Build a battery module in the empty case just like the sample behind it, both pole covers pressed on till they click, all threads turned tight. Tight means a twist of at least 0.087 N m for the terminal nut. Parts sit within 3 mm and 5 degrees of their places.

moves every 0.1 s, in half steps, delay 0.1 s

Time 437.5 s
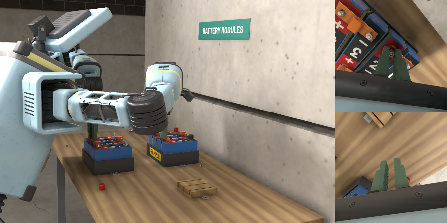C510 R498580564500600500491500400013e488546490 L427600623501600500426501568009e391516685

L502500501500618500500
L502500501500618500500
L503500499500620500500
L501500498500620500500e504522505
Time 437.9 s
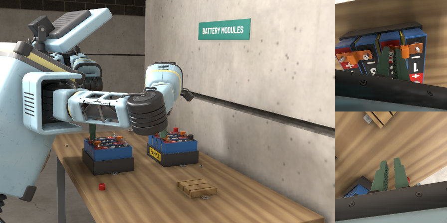C510 R498580564500600500491500400013e488546490 L427600623500600500506500600009e391522688

L501500498500620500500
L501500498499618502500e501516505
L501500498499618502500
L501500498500620500500
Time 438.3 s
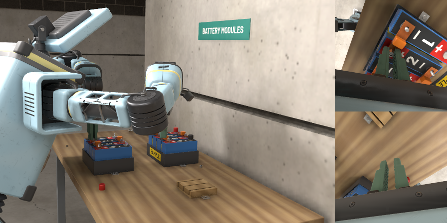C510 R498580564500600500491500400013e488546490 L427600623500600500582500557009e391526689

L501500498500620500500e501516505
L500500500499620502500
L500500500499618502500e502510504
L500500500500618500500
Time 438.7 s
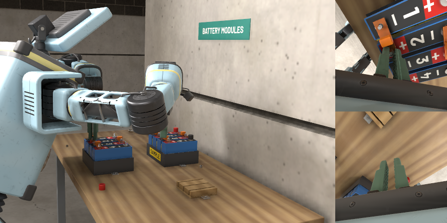C510 R498580564500600500491500400013e488546490 L427600623500600499596500472009e391530690

L500500500500620500500
L500500500502620501500e503510499
Re500500500 L500500500502620501500
L500500500501618503500
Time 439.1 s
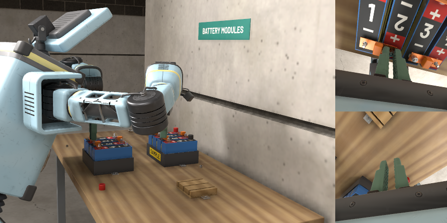C510 R498580564500600500491500400013e488546490 L427600623501600500537499407009e392533691

L500500500499618502500e501512503
L500500500500614500500
L500500500500574500500
L500500500500528500500
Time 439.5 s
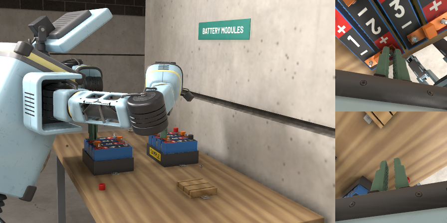C510 R498580564500600500491500400013e488546490 L427600623500600500452500412009e392536691

hold
hold
L499500502502500501510
L499500502502500501505
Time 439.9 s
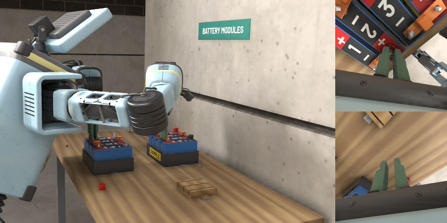C510 R498580564500600500491500400013e488546490 L427600623501600500442500419009e392536691

hold
L500500500
L501498498
L501488498
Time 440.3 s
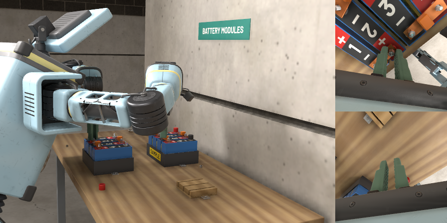C510 R498580564500600500491500400013e488546490 L427600623500600500442500419014e392536691

L500476500500494500500
L499480502500454500500
L500492500498408499500e495482501
L500500500499388497500e497476498
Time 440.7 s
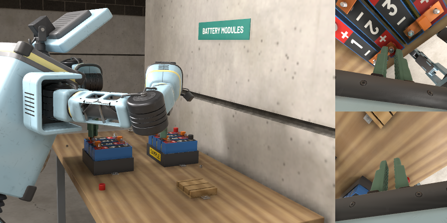C510 R498580564500600500491500400013e488546490 L427597623500600500454500411014e392534691

L500500500500382500500
L500500500500380500500
L500500500500380500500
L500500500500382500500e499482495
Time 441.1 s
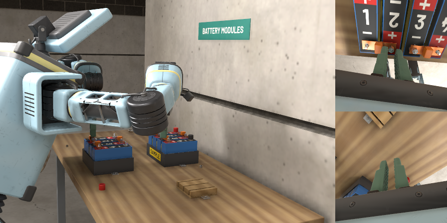C510 R498580564500600500491500400013e488546490 L427596623500600500539500408014e391530691

L500500500501382498500
L498500499501380498500
L498500499500382500500e497476493
L500500500498382499500
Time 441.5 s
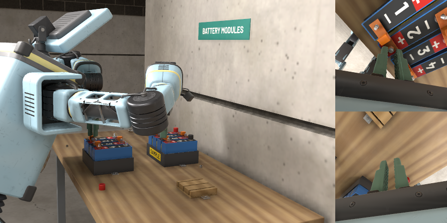C510 R498580564500600500491500400013e488546490 L427596623500600500596500473014e391526690

L502500501499382497500
L500500500500380500500
L501500498500380500500e497470489
L501500498501380498500
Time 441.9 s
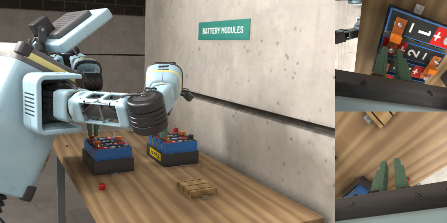C510 R498580564500600500491500400013e488546490 L427596623500600499582500558014e390522688

L500500500500382500500
L499500502500382500500
L500498500501382498500
L498500499500382500500e494464482
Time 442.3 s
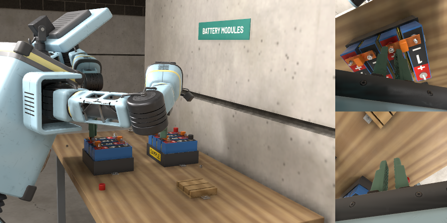C510 R498580564500600500491500400013e488546490 L427596623500600500506500600014e389516686

L500500500500382500500
L500500500501380498500
L500500500501382498500
L500500500500382500500
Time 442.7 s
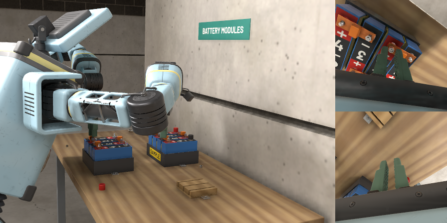C510 R498580564500600500491500400013e488546490 L427597623501600500426500567014e389508682

L501502498500386500500
L501512498500426500500
L500522500500472500500
L499520502
